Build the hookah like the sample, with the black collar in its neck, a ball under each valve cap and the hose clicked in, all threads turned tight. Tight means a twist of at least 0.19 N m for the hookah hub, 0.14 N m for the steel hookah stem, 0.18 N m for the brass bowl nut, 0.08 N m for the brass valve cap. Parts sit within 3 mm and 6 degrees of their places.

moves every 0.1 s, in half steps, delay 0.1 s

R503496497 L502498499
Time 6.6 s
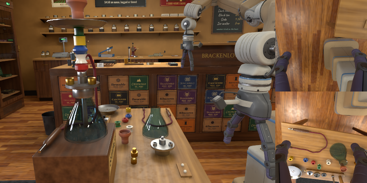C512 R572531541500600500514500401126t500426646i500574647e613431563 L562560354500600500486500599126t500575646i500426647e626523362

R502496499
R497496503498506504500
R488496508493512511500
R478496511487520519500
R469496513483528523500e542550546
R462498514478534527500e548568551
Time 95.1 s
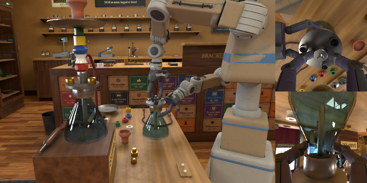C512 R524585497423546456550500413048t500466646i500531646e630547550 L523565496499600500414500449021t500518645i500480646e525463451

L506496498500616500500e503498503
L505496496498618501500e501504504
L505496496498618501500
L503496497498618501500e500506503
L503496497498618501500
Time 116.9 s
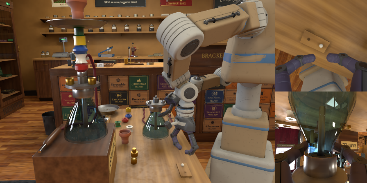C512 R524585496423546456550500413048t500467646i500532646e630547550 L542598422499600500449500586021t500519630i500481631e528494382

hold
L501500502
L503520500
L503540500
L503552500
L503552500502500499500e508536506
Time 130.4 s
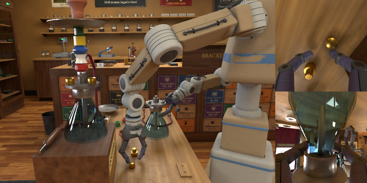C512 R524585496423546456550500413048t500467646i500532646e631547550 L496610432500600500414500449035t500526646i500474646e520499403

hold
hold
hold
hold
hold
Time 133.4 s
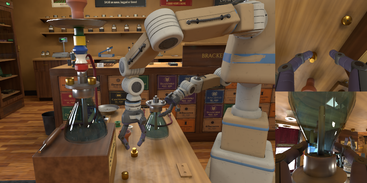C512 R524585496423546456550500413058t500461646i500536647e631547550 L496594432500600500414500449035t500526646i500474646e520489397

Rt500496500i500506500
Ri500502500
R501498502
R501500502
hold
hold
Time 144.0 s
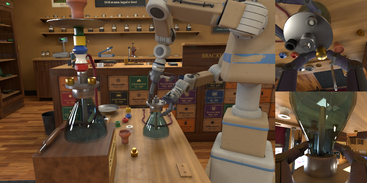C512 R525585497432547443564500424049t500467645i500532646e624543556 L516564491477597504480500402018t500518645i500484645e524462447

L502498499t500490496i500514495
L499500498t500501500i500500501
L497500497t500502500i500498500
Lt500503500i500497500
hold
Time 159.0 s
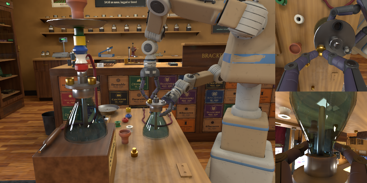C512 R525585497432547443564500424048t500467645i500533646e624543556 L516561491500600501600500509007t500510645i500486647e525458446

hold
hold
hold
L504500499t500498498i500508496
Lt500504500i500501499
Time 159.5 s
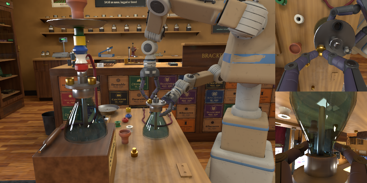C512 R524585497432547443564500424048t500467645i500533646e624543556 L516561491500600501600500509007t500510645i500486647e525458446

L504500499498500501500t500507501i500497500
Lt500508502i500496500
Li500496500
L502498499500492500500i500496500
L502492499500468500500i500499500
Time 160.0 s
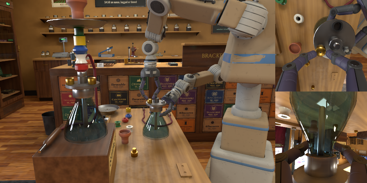C512 R525585497432547443564500424048t500468645i500533646e624543556 L516562491500600500599500510019t500518646i500482646e525458447

L502488499500440500500
Ri500465489 L503492500501410502500
L503496500501392502500
L502498499500384500500
L502498499502380499500
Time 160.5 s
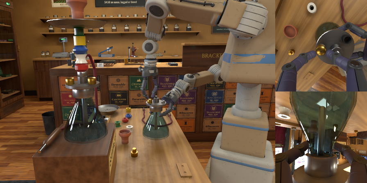C512 R525585497432547443564500424048t500468645i500533646e624543556 L516560491500600500562500578020t500518646i500482646e523462444

L502498499500382500500
L502498499500382500500
L504498499500380500500
L503496500500380500500
L503496500500382500500e498512501
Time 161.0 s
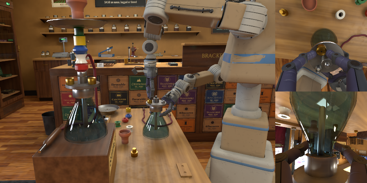C512 R525585497432547443564500424048t500468645i500533646e624543556 L516560491500600500462500592020t500518646i500482646e520469442

L503498500500380500500e501502504
L503498500500380500500e502498506
L503498500500384500500e501500504
L502502499500388500500
L502504499500404500500e501502504
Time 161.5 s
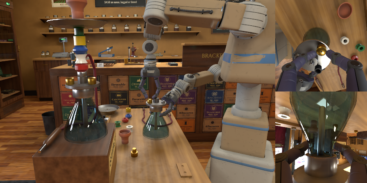C512 R525585497432547443564500424048t500468645i500533646e624543556 L516561491500600500401500514020t500518646i500482646e520469442

L503502497500440500500
hold
L503496500500496500500
hold
hold
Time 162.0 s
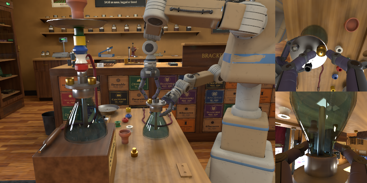C512 R525585497432547443564500424048t500468645i500533646e624543556 L516561491500600500401500487020t500518646i500482646e520469442

L502500499500502500500t500494500i500504501
L502502499
L502502499500502500500t500494500i500505500
L503500500500508500500t500498499
L503500500500528500500t500496498i500507497
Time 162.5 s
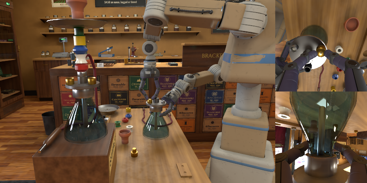C512 R525585497432547443564500424048t500468645i500533646e624543556 L516562491500600500401500490013t500514647i500484647e520469442

L503500500500552500500t500494497i500510496
L503500500500578500500
L502500499500596500500t500494498i500508497
L502500499500606500500e508478509
L502500499501608502500
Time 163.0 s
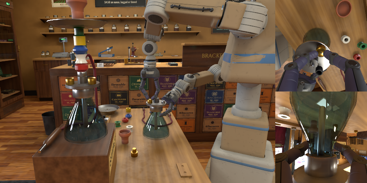C512 R525585497432547443564500424048t500468645i500533646e624543556 L516562491500600500412500547010t500512645i500486646e521467443

L502500499501606502500
L502500499498608501500
L500500497498608501500e505494509
L500500497500608500500
L500500497500606500500e499504498
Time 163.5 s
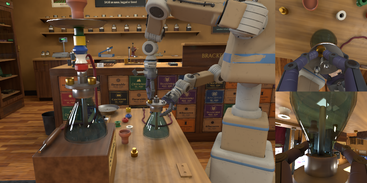C512 R525585497432547443564500424048t500468645i500533646e624543556 L516562491500600500497500600009t500512645i500486646e523462445

L500500497500604500500t500495498i500509497
L500500497500606500500t500495498i500510496e500506503
L502500499498606501500t500494498i500511496e498506501
L502502499498606501500t500493497i500512495
L502502499500604500500
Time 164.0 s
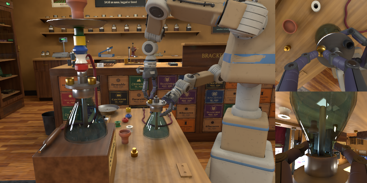C512 R525585497432547443564500424048t500468645i500533646e624543556 L516562491500600500579500562008t500511645i500487646e523462445

L500500497500600500500
L502500496500588500500
L502500496498554501500
L502500496498520501500
L502500496500504500500
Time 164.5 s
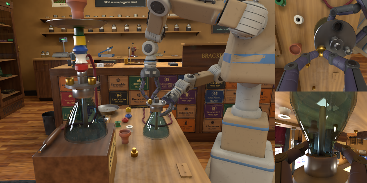C512 R525585497432547443564500424048t500468645i500533646e624543556 L516562491500600500600500506008t500511645i500487646e525459447

hold
hold
L502498499500500500500
hold
hold
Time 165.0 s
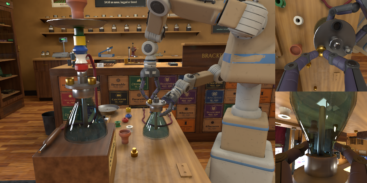C512 R525585497432547443565500424048t500468645i500533646e624543556 L516562491500600500600500504008t500511645i500487646e525458447

hold
L503498497
Lt500496498i500509496
L503500497500498500500t500501500i500503499
Lt500506501i500497500
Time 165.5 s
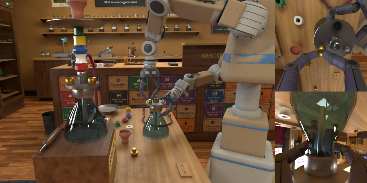C512 R525585497432547443564500424048t500468645i500533646e624543556 L516562491500600501600500505008t500511645i500487646e525458447

Lt500507501i500496500
L503500497t500508502i500495501
L502498499498498501500t500504501i500496501
L502494499500478500500t500501500
L502490499500452500500t500499500i500499500
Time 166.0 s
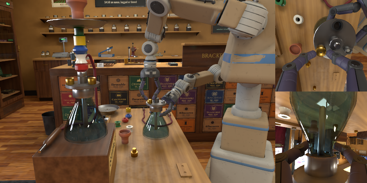C512 R525585497432547443564500424048t500468646i500533646e624543556 L516562491500600500599500511021t500519646i500482647e525459446

L502492499500424500500i500501500
L502494499500402500500
L502496499500392500500
L502498499500390500500
L503498500500388500500
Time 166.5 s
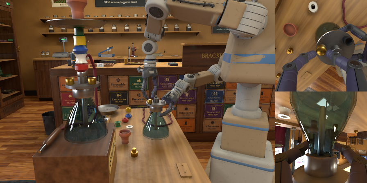C512 R525585497432547443564500424048t500468646i500533646e624543556 L516561491500600500559500581019t500518646i500483647e522463444

L504498499500388500500
L502496499500390500500
L502498499500390500500
L503498500500390500500
L503498500500390500500e497516500
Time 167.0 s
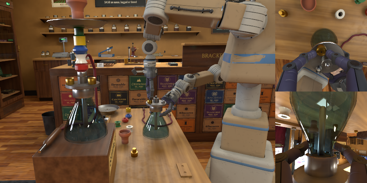C512 R525585497432547443564500424048t500468646i500533646e624543556 L516561491500600500464500593019t500518646i500483647e520469442

L503498500498392501500e501498504
L503496500500390500500
L503496500500392500500e502498506
L503498497500388500500
L503500500500394500500e501502504
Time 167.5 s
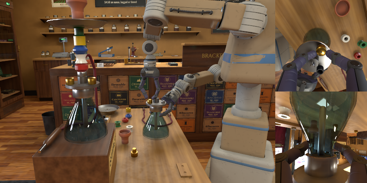C512 R525585497432547443564500424048t500468646i500533646e624543556 L516561491500600500403500522019t500518646i500483647e520469442

L502504499500404500500e501502504
L502502499500436500500
L503500500500472500500
hold
hold
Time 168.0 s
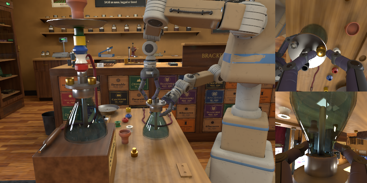C512 R525585497432547443564500424048t500468645i500533646e624543556 L516562491500600500403500475018t500518646i500483647e520470442

L502498499500502500500t500496500i500504500
Lt500495500i500505500
L503498497500502500500t500495500i500506500
L503498497500508500500t500498499i500504498
L502500499500528500500t500495497i500508496
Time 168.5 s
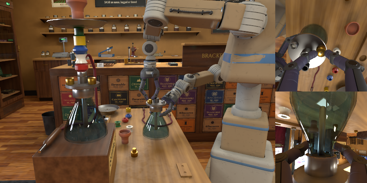C512 R525585497432547443564500424048t500468646i500533646e624543556 L516562491500600500403500478013t500515647i500485647e520470442

L502500499500554500500t500494497i500509496
L502498499500582500500t500494498
L502498499501598502500
L502500499501608502500i500509497
L502500499498608501500t500496499i500510497e510478515
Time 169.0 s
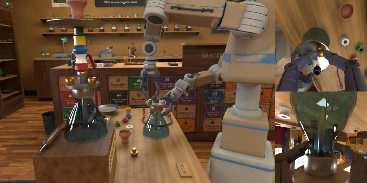C512 R525585497432547443564500424048t500468645i500533646e624543556 L516562491500600501408500538008t500511645i500487646e521468443

L502500499498610501500i500511496
L500500497500610500500t500495498i500512495
L500500497500610500500t500494498i500513495
L500500497500610500500e505494509
L500500497500610500500e500504503
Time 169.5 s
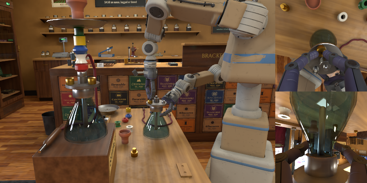C512 R525585497432547443564500424048t500468645i500533646e624543556 L516562491500600500480500598008t500512645i500487646e523462445

L500500497500608500500
L502500499498610501500e500506503
L502500499498610501500
L502500499500612500500e500506503
L503502497500610500500
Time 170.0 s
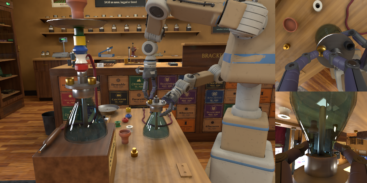C512 R525585497432547443565500424048t500468645i500533646e624543556 L516562491500600500577500564008t500512645i500488647e523462445

L503502497500602500500
L503500497500592500500
L503500497500556500500
hold
hold
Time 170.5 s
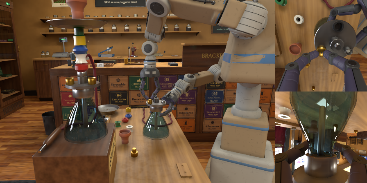C512 R525585497432547443565500424048t500468645i500533646e624543556 L516562491500600501600500506008t500512645i500488647e524459446

hold
L502498499500500500500
hold
hold
hold
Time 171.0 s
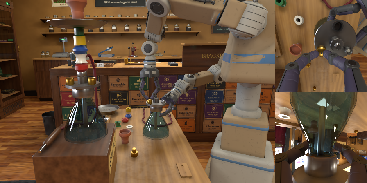C512 R525585497432547443564500424048t500468646i500533646e624543556 L515562491500600501600500506007t500512645i500487647e524459446

L503498497t500495497i500511495
L505500496t500500499i500504497
Lt500508500i500494499
L505500496t500512501i500490500
Lt500513502i500489501
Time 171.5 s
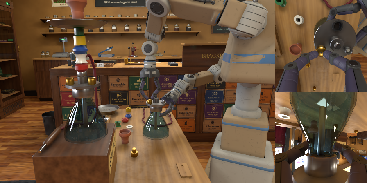C512 R525585497432547443565500424048t500468646i500533646e624543556 L516562491500600501600500506018t500518645i500483646e524459446

Lt500506501i500493501
hold
hold
L503494500
L503488500
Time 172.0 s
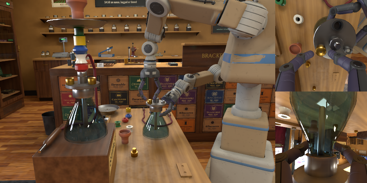C512 R524585497432547443564500424048t500468646i500533646e624543556 L516562491500600501600500506029t500523646i500477647e524459446

L503482500498488501500
L503484500498462501500t500501500
L501488502500432500500
L502494499502404499500
L502496499500390500500
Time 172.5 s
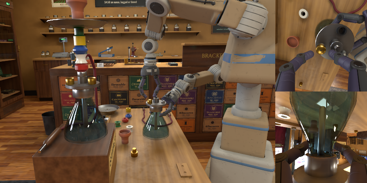C512 R525585497432546443564500424048t500468646i500533646e624543556 L516559491500600500587500549030t500524646i500477647e523460444

L502498499500384500500
L503498500500380500500
L503498500500380500500
L502496499500380500500
L503498497500382500500
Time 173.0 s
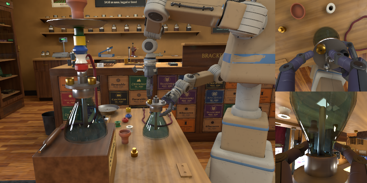C512 R525585497432547443564500424048t500468646i500533646e624543556 L516559491500600500501500600030t500524646i500477647e521466442

L502498499500380500500e496518498
L503498500500378500500e500506503
L503498500500384500500
L504498499500392500500e502498506
L502504499500412500500
